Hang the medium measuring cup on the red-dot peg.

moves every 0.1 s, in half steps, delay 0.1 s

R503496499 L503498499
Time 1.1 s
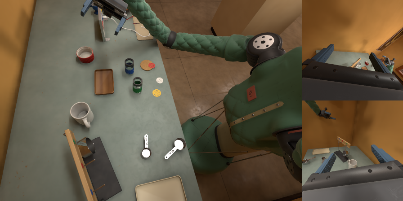C563 R462595364476507403409463520110e550684456 L489577180412507547541460582110e574509256

R503496497e503488512
Re512466542
Re518450558
Re520446559
Re520442555
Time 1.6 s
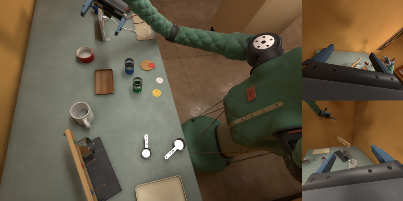C563 R462595364476507403409463519110e552678464 L490577180412507547541460582110e574509257

Re517444547
Re515444541
Re515444540
Re516442538 L503498497
Re514442532
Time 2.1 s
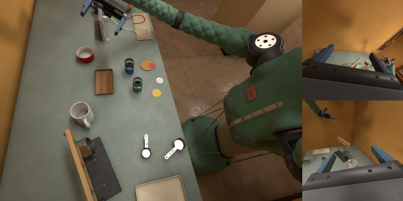C563 R462595364476507403409463520110e560658481 L489577180412507547541460582110e574509256

Re512448527
Re511448525
Re507450518
Re506448516
Re505450513
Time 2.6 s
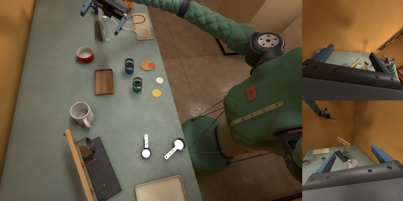C563 R462595364476507403409463520110e565643489 L490577180412507547541460582110e574509256

Re504454511
Re503460508
R503496499
hold
hold
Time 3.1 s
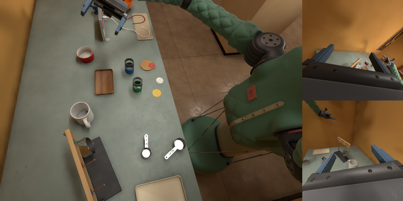C563 R462595364476507403409463520110e567635492 L490577180412507547541460582110e574509256

hold
hold
R513508481494504499460
R522520464486510496460
R530534448481516494460e508530501
R538544434475518493460e505534498
